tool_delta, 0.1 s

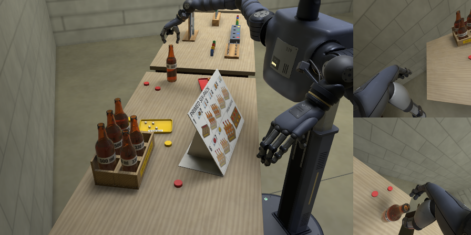R -44 650 1820, 0 100 0, -99 0 17, 57, tips 15 11 125, 24 84 126, 6 83 125, -10 40 66, -22 39 60. L 249 503 626, 0 100 0, 94 0 34, 96, tips 15 12 123, 21 -106 124, 4 -106 125, -13 -107 122, -28 -104 102. Base. Camera 903, -1 54 84, 100 2 0

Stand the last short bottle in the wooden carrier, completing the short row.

R499500527500500500483t500509500i500489500m500488500r500500500l500500500 L500500500 B500500500
